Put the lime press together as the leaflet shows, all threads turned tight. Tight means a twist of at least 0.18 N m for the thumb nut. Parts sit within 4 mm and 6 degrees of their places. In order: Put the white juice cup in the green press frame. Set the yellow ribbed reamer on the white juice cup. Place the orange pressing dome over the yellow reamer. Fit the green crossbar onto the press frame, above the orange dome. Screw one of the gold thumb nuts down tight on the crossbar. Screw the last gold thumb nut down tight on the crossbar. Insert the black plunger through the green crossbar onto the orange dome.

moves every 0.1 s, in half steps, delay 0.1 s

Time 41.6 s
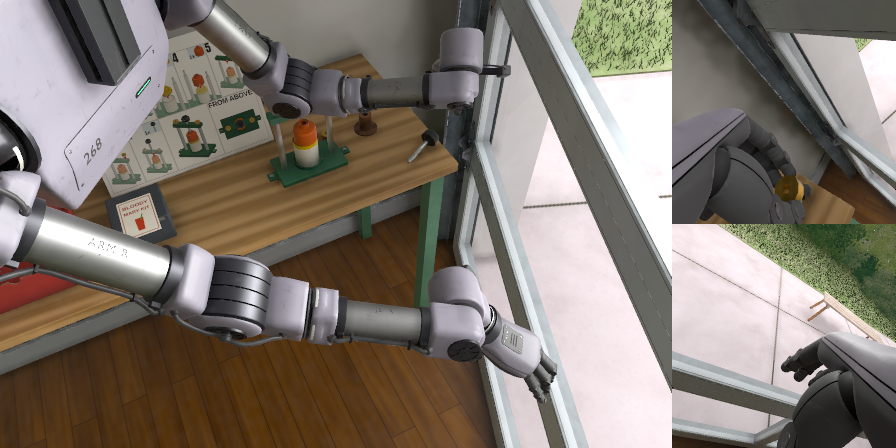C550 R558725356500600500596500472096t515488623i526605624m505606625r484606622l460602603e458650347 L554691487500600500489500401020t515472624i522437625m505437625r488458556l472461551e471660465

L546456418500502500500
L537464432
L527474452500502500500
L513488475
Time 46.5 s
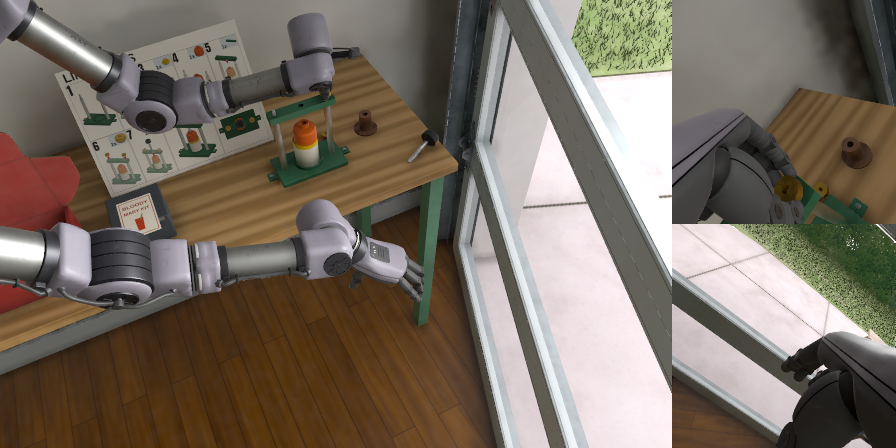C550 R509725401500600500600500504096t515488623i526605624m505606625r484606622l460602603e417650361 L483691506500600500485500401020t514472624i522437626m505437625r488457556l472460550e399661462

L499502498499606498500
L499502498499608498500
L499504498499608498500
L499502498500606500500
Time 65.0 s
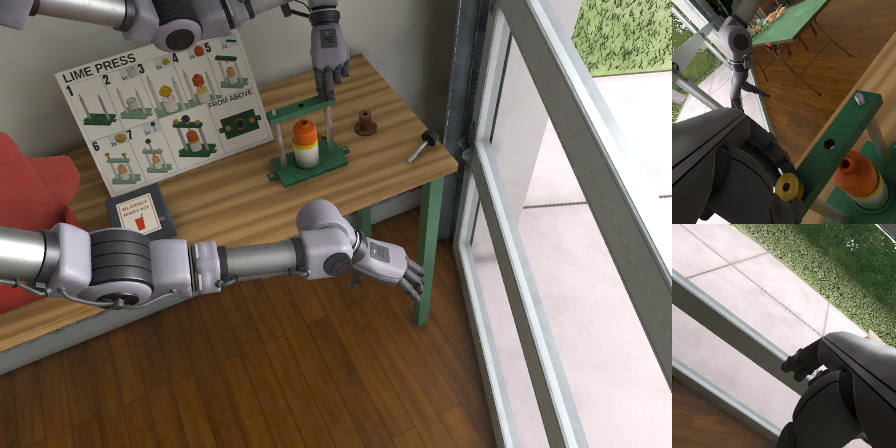C550 R509725400500600500600500504096t515488623i526605624m505606625r484606622l460602603e417650361 L483691506501600499503501600020t516471624i522435626m505436625r488458556l472460551e421631488

L499498498503512503500t500501500i500499500m500499500
hold
Lt500501500i500499500m500499500
Li500499500m500499500
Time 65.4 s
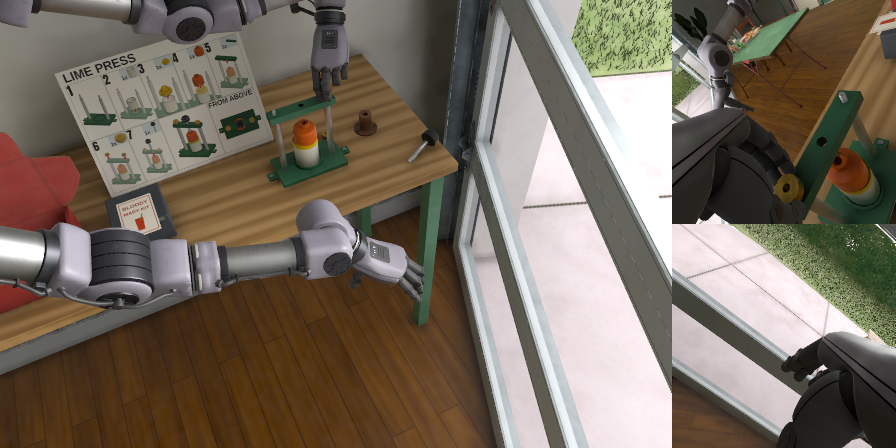C550 R509725401500600500600500504096t515488623i526605624m505606625r484606622l460602603e417650361 L483691506500600500511500599025t515473624i522433626m505434626r488458556l472460551e424629487

Lt500503500i500496500m500497500
Lt500504500m500496500
hold
Lt500501500i500498500m500497500r500501504l500501504
L501502502500480500500r500501505l501502505
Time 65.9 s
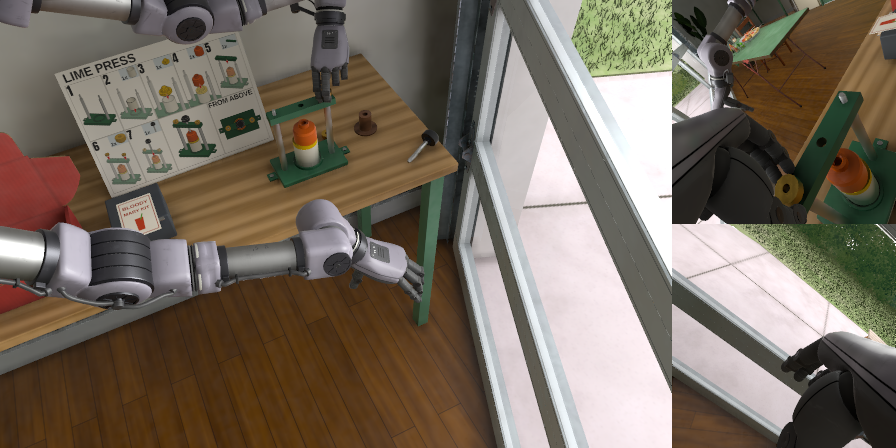C550 R509725401500600500600500504096t515488623i526605624m505606625r484606622l460602603e417650361 L483691506500600500511500599032t515477624i523430626m505430626r488458556l472460551e424629487

L499502503500450500500t500500501r500500506l501502506
L494502502500430500500r500501506l500501505
L496500500500414500500i500501500
L499500498497402499500r500501503
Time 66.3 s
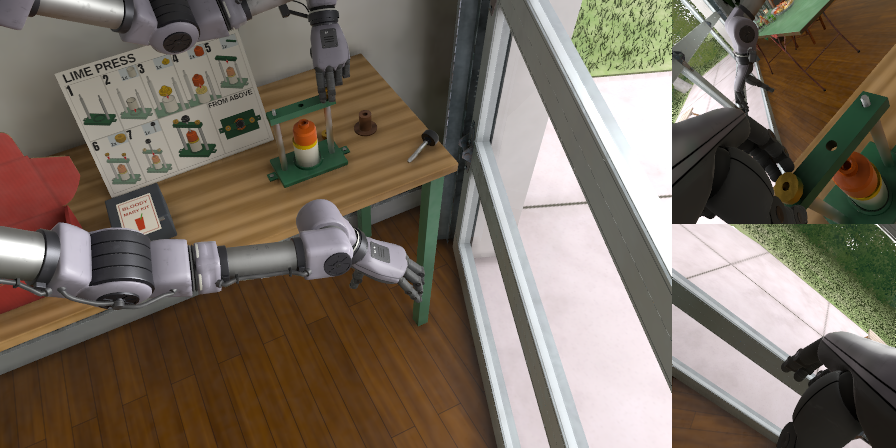C550 R509725401500600500600500504096t515488623i526605624m505606625r484606622l460602603e417650361 L482691506500600501472499596033t515477625i523429626m505429626r489459564l473463558e405642494

L498500496497400499500
L498500496499398498500r500500501
L501500497499396498500
L501500497499396498500
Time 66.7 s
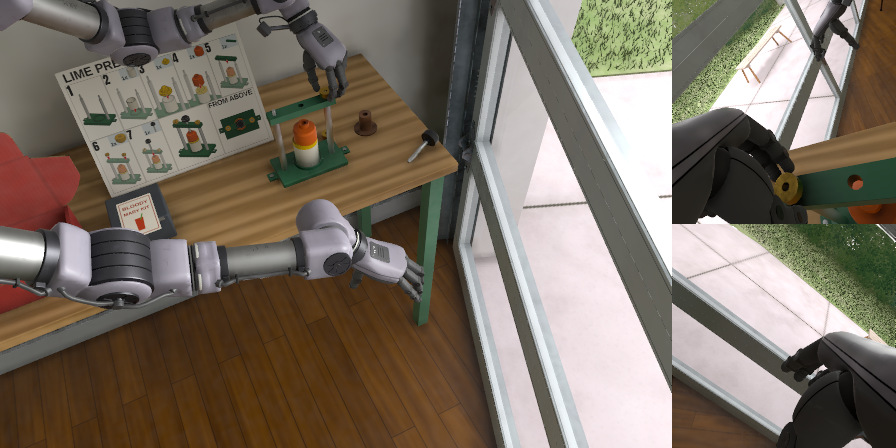C550 R509725401500600500600500504096t515488623i526605624m505606625r484606622l460602603e417650361 L482691506499600501419499559033t515477625i523429626m505429626r489460565l473463559e388648498

L501500497499396498500
L501500497501398497500
L502500499502398499500
L502500499502398499500
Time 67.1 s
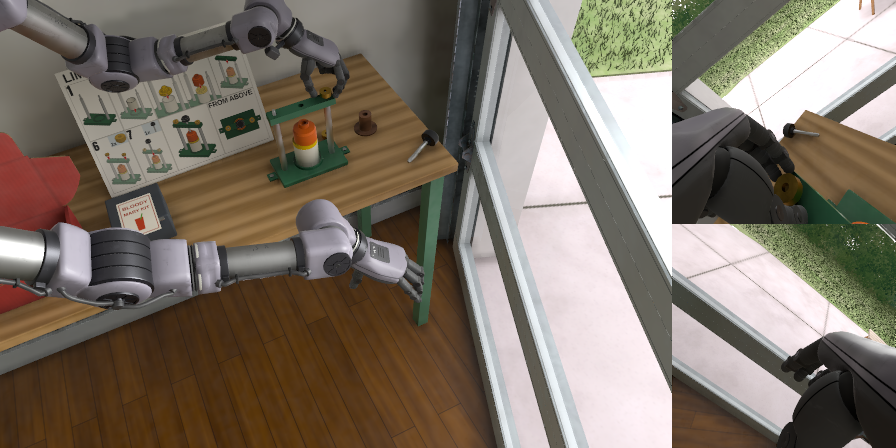C550 R509725401500600500600500504096t515488623i526605624m505606625r484606622l460602603e417650361 L482691505499600499401499486033t515477625i523429626m505429626r489460566l473463559e380658488

L503500501502398499500
L502500499503396501500
L502500499501396502500
L502500499501394502500
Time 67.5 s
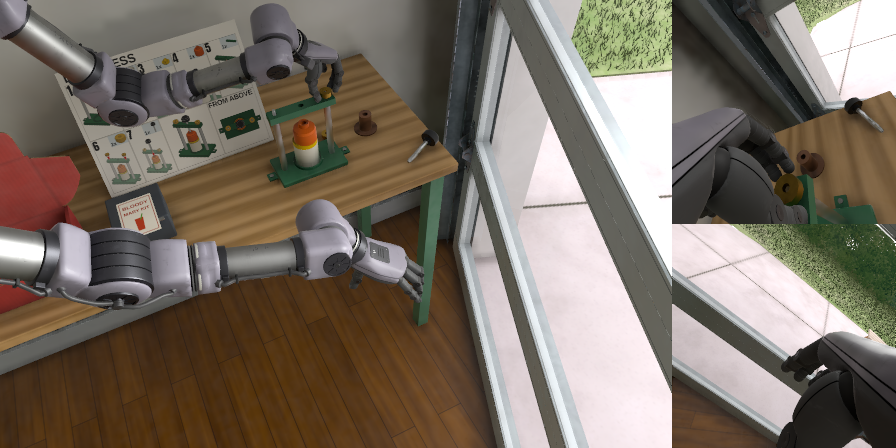C550 R509725401500600500600500504096t515488623i526605624m505606625r484606622l460602603e417650361 L483691505501600499446499416033t515477625i523430626m505429626r489460566l473463559e393663466

L501498502503396503500
L503498501503398503500t500497500i500503500m500502500
L502498499501416502500t500494500i499506500m500505500
L500498500501438502500t500494500i499506500m500506500
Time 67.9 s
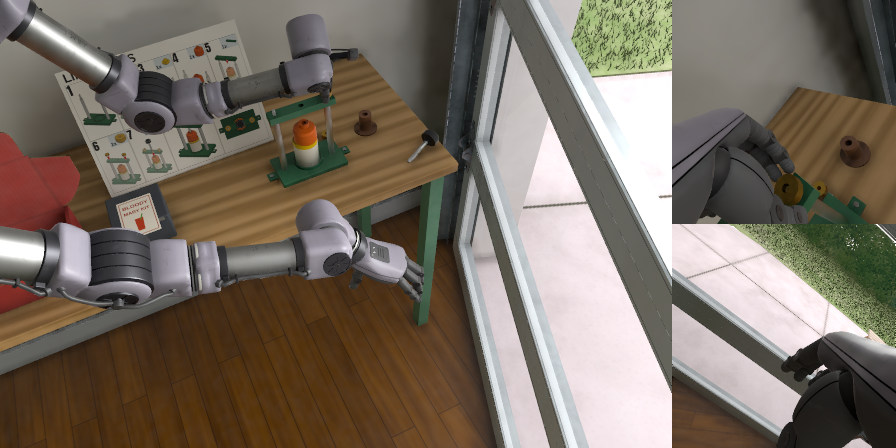C550 R509725400500600500600500504096t515488623i526605624m505606625r484606622l460602603e417650361 L483691506501600499518499402030t515476625i522431626m505430626r489460566l473463559e411655459

L498500501501460502500t500494500i499506500m500506500
L500500500501478502500t500499500i500501500m500506500
L500500500501494502500t500496499i500504499m500502499
L499500498500506500500t501489497i499506498m500504498r500500498l500500499
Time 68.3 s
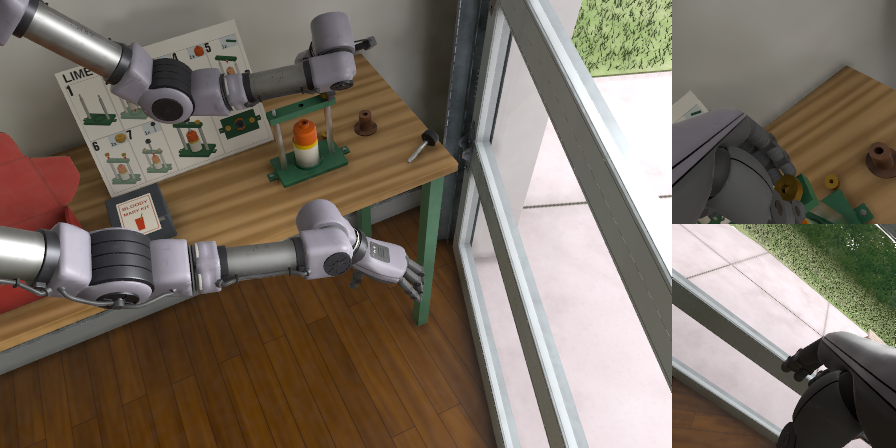C550 R509725401500600500600500504096t515488623i526605624m505606625r484606622l460602603e417650361 L483691506500600500543500410023t515473625i522435626m505435626r489460566l473463559e416651459

L499500498500520500500t501485496i499508498m500506497r500500497l500500497
L499500498500536500500
L498500501500562500500t501486495i499509497m500507497r500500497
L498500501500584500500t501485495i499510497m500508497r500500497l500500498
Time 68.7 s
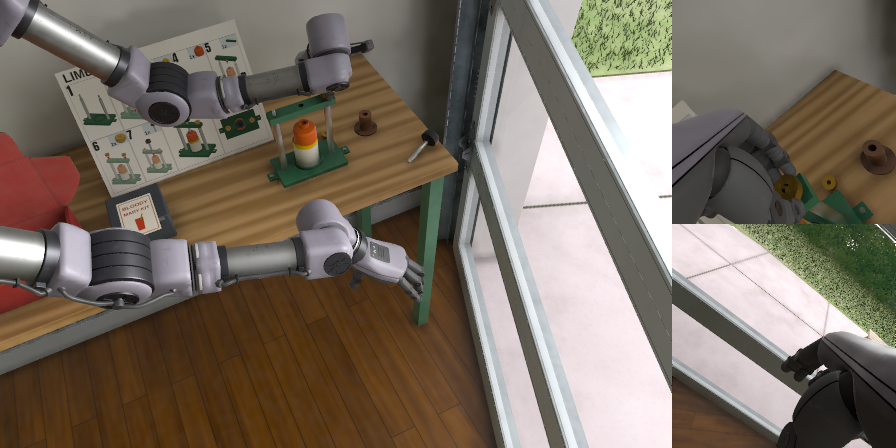C550 R509725401500600500600500504096t515488623i526605624m505606625r484606622l460602603e417650361 L483691506500600500524500403021t515471625i522435626m505435626r489460563l473462557e409656459

L497500499500598500500t501483495i499510497l500500498
L497500499499600498500m500508497r500500497l500500498
L498500501499598498500l500499498
L498500501500600500500r500499497l500499498
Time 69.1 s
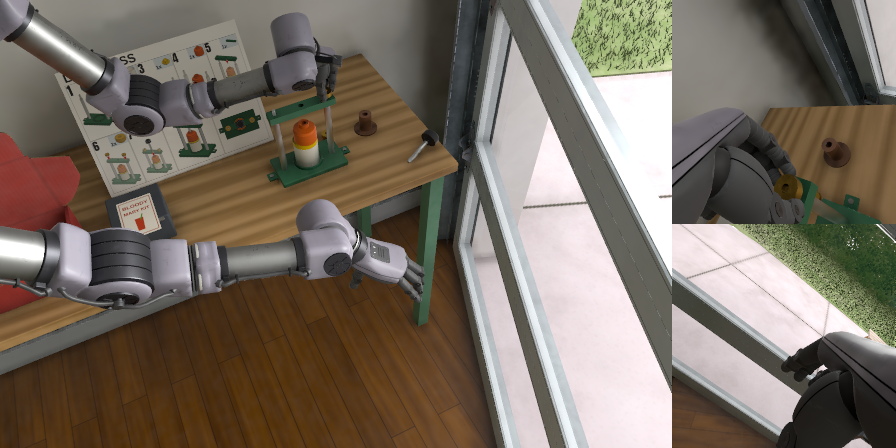C550 R509725400500600500600500504096t515488623i526605624m505606625r484606622l460602603e417650361 L483691505500600500454500411020t515471624i522435626m505435625r489460559l473462554e392663467

L498500501500600500500
L498500501499600498500r500499498l500499498
L498500501499602498500
L498500501497598499500
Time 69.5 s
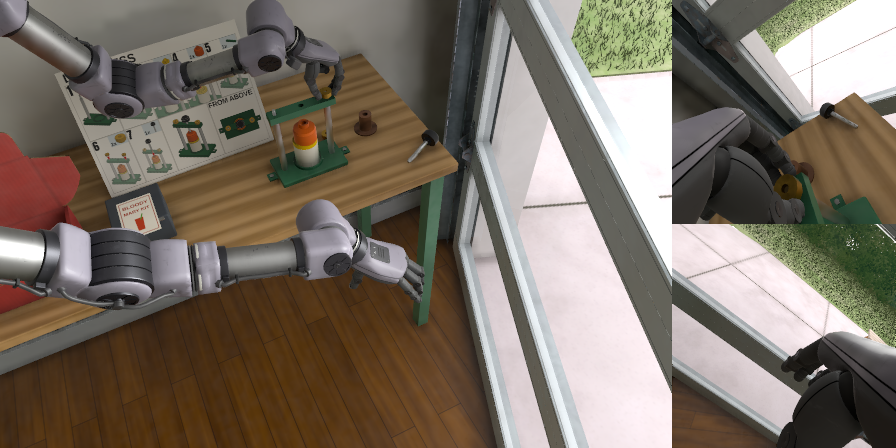C550 R509725401500600500600500504096t515488623i526605624m505606625r484606622l460602603e417650361 L483691505500600501406500467020t515471624i522436626m505435625r488458557l473461552e381660485

L499500503497598499500r500499499l500499499
L499500503497600499500
L499500503498600501500
L499500503498600501500
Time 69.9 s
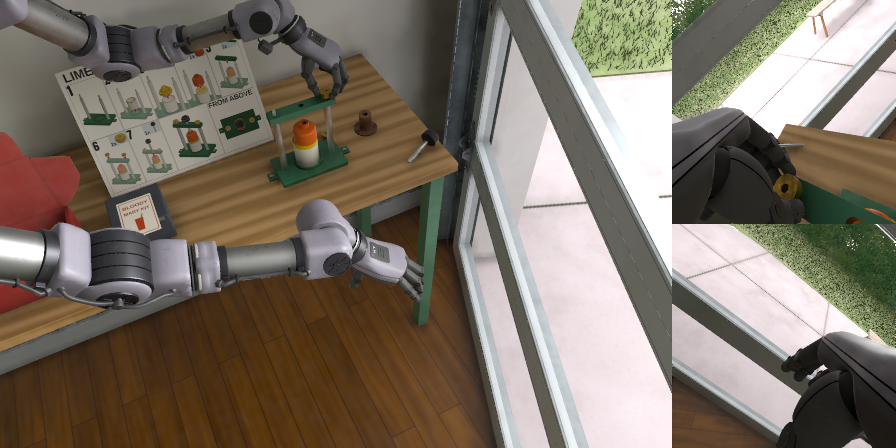C550 R509725401500600500600500504096t515488623i526605624m505606625r484606622l460602603e417650361 L482692506500600501408500539020t515471624i522436626m505435625r488457556l472460551e385650497

L499500503498598501500
L502500504498598501500
L502500504500600500500
L502500504500596500500
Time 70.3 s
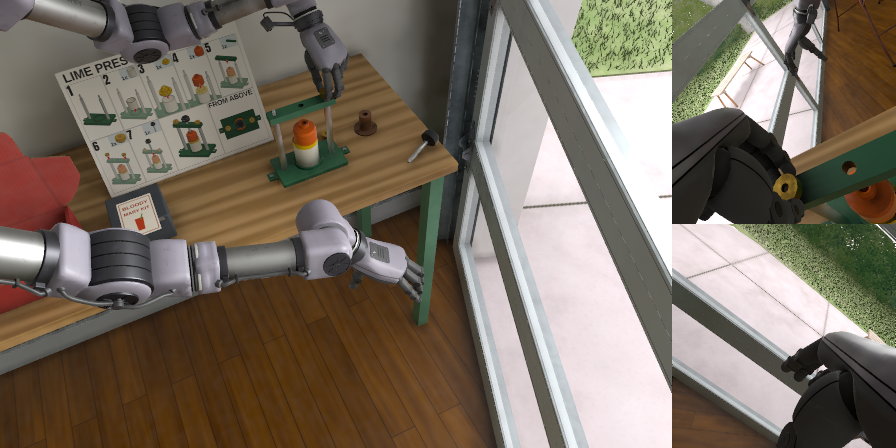C550 R509725400500600500600500504096t515488623i526605624m505606625r484606622l460602603e416650361 L482692506500600500450500587020t515471624i522435626m505435625r488457556l472460551e400644496

L501498502498578501500
L500498500499554503500t501487496i499510497m500507497
L499498498501532502500t500495499i500504499m500503499
L499498498501516502500t500501500i500499500m500500499
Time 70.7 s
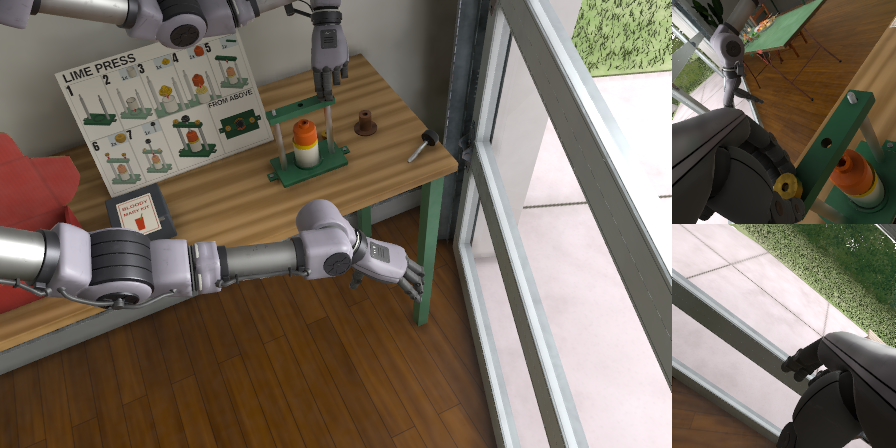C550 R509725401500600500600500504096t515488623i526605624m505606625r484606622l460602603e417650361 L482692506501600499507501600021t516471624i522435626m505435625r488457556l472460551e423630487

Lm500499500
Li500499500m500499500
Lt500500499i500499500m500499500
Lt500502500i500497500m500497500
Lt500506500i500495500m500494500r500501502l500501502
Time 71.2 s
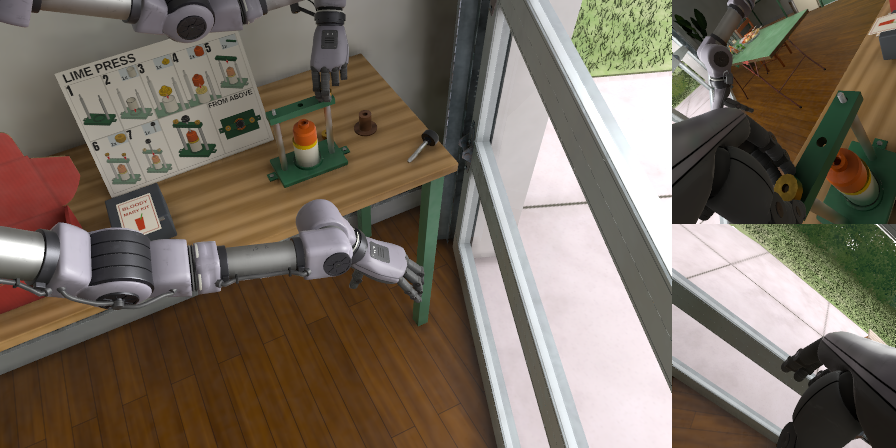C550 R509725401500600500600500504096t515488623i526605624m505606625r484606622l460602603e417650361 L482691506500600499511501599025t516473624i522433626m505433625r488457556l472460551e424628487

Lt499506500m500496500r500501505l500501504
Lt499503500i500498500r500501506l500501505
L500500500500492500500r500501506l500501505
L501500502502466499500m500501500r500501505l500501504
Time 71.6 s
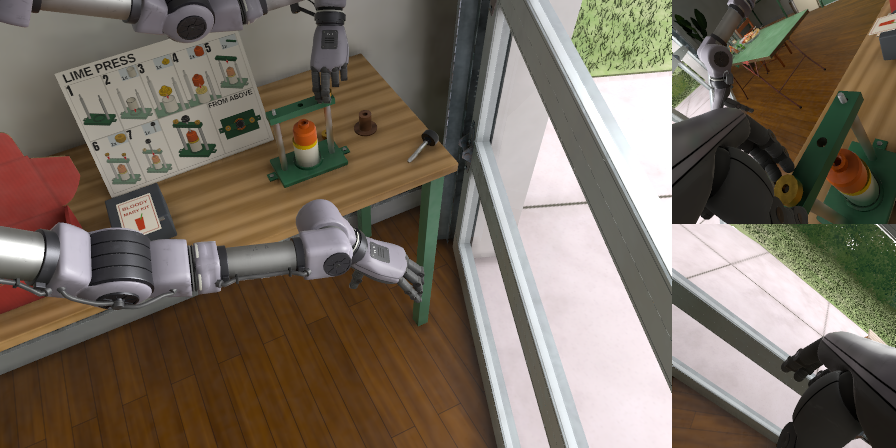C550 R509725401500600500600500504096t515488623i526605624m505606625r484606622l460602603e417650361 L482691506500600499511501599034t515478624i523428626m505428625r488459561l473461555e423629487

L499502503502438499500r500501504l500501503
L496502502500422500500l500501502
L497500499498410501500
L499498498497400499500l500500501
